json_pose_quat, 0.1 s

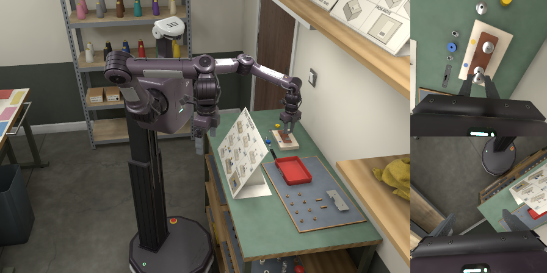R 396 -347 497, 0 0 -100, 0 100 0, 110. L 546 475 99, 0 0 -100, 71 71 0, 28. Base. Camera 830 -1355 1238, -33 77 -55, 92 39 -1
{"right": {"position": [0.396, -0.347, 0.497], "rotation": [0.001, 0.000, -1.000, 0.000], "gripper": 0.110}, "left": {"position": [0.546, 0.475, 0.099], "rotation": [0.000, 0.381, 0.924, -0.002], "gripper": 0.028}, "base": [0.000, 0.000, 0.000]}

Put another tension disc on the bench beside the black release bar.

{"left": {"position": [0.546, 0.463, 0.117], "rotation": [0.000, 0.393, 0.919, -0.002], "gripper": 0.017}}
